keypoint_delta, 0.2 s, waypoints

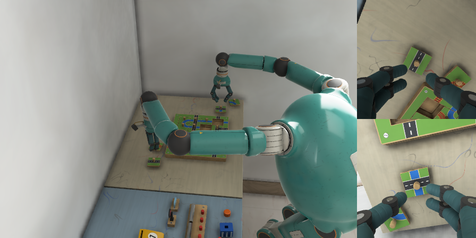R 206 1130 1844, 1 100 0, -96 1 28, 27, tips 0 -22 145, 12 21 146, -12 21 146. L -143 1095 1408, -1 100 -1, -35 1 94, 27, tips 0 22 146, 12 -21 146, -12 -22 147. Base. Camera 1199, -1 56 83, 100 2 0

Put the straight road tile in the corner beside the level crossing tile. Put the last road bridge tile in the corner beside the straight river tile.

R503521500496499501504499498t500500500i500499500m500500500 L503538504498500504501500496t500500500i500499500m500500500
